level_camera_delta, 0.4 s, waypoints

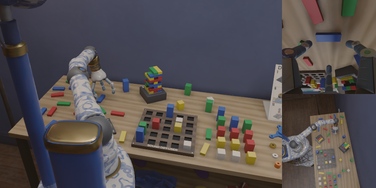R -212 866 1360, 25 96 -9, 73 -13 67, 99, tips 0 -58 147, 50 29 147, -50 29 147. Base. Camera 915, 0 54 84, 100 0 0

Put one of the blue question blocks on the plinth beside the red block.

R501517500500500500492t500506500i496498500m504497500
